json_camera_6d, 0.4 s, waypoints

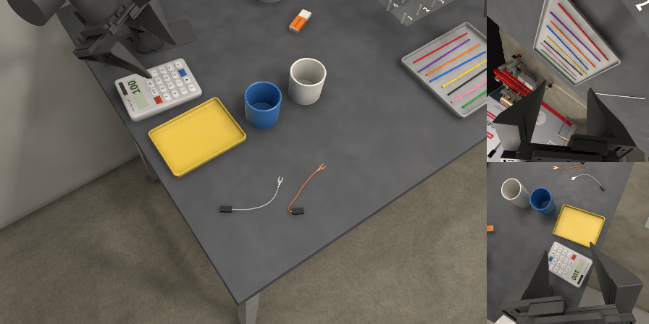R -136 -171 697, 48 60 64, -44 80 -42, 75. L 455 -289 799, 15 86 49, 52 -49 70, 75. Camera 1489, 0 -47 -88
{"right": {"position": [-0.136, -0.171, 0.697], "rotation": [0.759, 0.080, -0.646, -0.438, 0.797, -0.416], "gripper": 0.075}, "left": {"position": [0.455, -0.289, 0.799], "rotation": [-0.840, -0.153, 0.521, 0.522, -0.490, 0.698], "gripper": 0.075}}

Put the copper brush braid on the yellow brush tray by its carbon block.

{"right": {"position": [-0.132, -0.166, 0.695], "rotation": [0.764, 0.071, -0.641, -0.429, 0.798, -0.423], "gripper": 0.062}, "left": {"position": [0.455, -0.289, 0.799], "rotation": [-0.840, -0.153, 0.521, 0.522, -0.490, 0.698], "gripper": 0.075}}
